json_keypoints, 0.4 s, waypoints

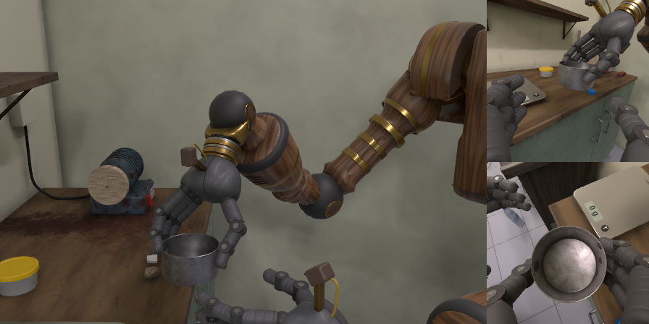R 682 -304 901, 59 26 -77, 40 -92 -1, 77, tips 0 -46 145, 23 45 147, 0 48 147, -23 45 147. L 699 -182 887, 7 -100 3, -100 -7 0, 108, tips 0 64 145, 23 -62 146, 0 -62 146, -23 -62 146. Camera 1079 216 1228, -67 -69 -28, -72 69 -1
{"right": {"points": [611.5, -335.4, 993.0, 662.5, -259.7, 901.3, 701.2, -348.5, 900.6], "thumb": [0.0, -46.4, 145.1], "index": [23.0, 44.9, 146.8], "middle": [0.0, 48.1, 146.6], "ring": [-23.0, 44.6, 146.8]}, "left": {"points": [691.2, -62.7, 883.6, 635.5, -186.8, 887.4, 763.3, -178.0, 887.6], "thumb": [0.0, 63.9, 145.1], "index": [23.0, -61.9, 146.4], "middle": [0.0, -61.9, 146.4], "ring": [-23.0, -61.9, 146.4]}}

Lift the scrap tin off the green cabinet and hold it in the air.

{"right": {"points": [631.3, -266.2, 995.6, 677.9, -192.5, 903.6, 718.5, -263.4, 903.7], "thumb": [0.0, -28.6, 143.2], "index": [23.0, 36.0, 146.7], "middle": [0.0, 37.1, 146.6], "ring": [-23.0, 35.6, 146.0]}, "left": {"points": [691.1, -62.5, 883.7, 635.6, -186.5, 887.6, 762.8, -177.8, 887.8], "thumb": [0.0, 63.4, 144.4], "index": [23.0, -61.6, 146.2], "middle": [0.0, -61.6, 146.2], "ring": [-23.0, -61.6, 146.2]}}
